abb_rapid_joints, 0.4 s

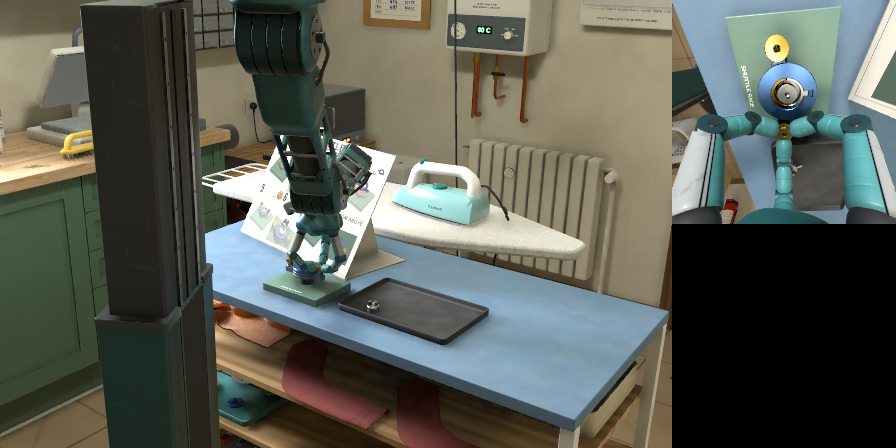R joints -84 31 63 36 -113 66, 68 435 59, 0 0 -100, 90 43 0, 15, tips 0 -15 135, 14 8 135, -13 8 136. Torso joints 812. Base. Camera 307 -1081 691, -13 94 -32, 99 14 1
MoveAbsJ [-83.6,30.6,62.6,36.2,-112.5,66.3], vmax, fine, tool0;
g_MoveTo 14.9;
Set_thumb [0.0,-15.4,135.2];
Set_index [14.0,8.1,134.5];
Set_middle [-13.5,7.8,135.9];
Set_torso [811.5];
Set_base [0.0,0.0,0.0];

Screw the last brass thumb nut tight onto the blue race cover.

MoveAbsJ [-82.5,20.1,80.0,38.7,-89.6,106.5], vmax, fine, tool0;
g_MoveTo 0.0;
Set_thumb [0.0,-6.8,129.6];
Set_index [2.4,1.8,126.1];
Set_middle [-0.1,0.6,125.2];
Set_base [-0.1,0.0,0.0];
